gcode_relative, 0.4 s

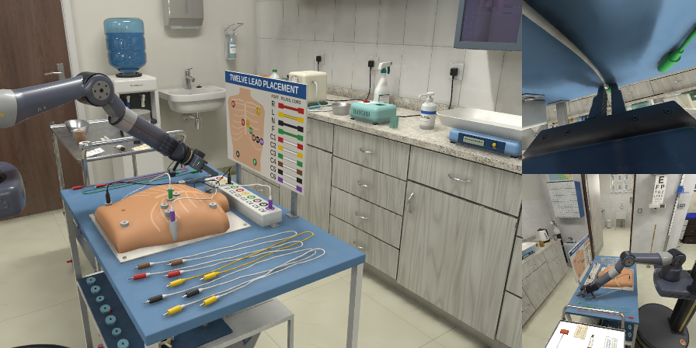R 830 161 15, 79 -2 -62, 3 100 0, 11. Base. Camera 103 -1300 563, 51 79 -32, 84 -55 -1

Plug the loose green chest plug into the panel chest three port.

G91 G1 X-16.2 Y-9.2 Z33.7 A0.4 B1.5 C-1.0 S0.0
